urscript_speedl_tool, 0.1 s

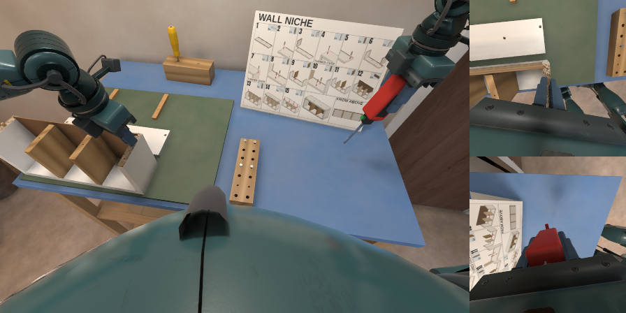R 356 322 396, -1 100 0, 10 0 -99, 42. L -240 365 314, 8 98 17, 88 1 -48, 6. Base. Head -6 54. Camera 1331, 0 81 59, 100 0 0

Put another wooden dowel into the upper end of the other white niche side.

speedl(in_tool([0.000, 0.000, 0.000, 0.00, 0.00, 0.00]), a=5) # right
rq_move(181) # right
speedl(in_tool([0.000, 0.000, 0.000, 0.00, 0.00, 0.00]), a=5) # left
rq_move(215) # left
set_base([0.000, 0.000, 0.00])
set_head([0.00, 0.00])
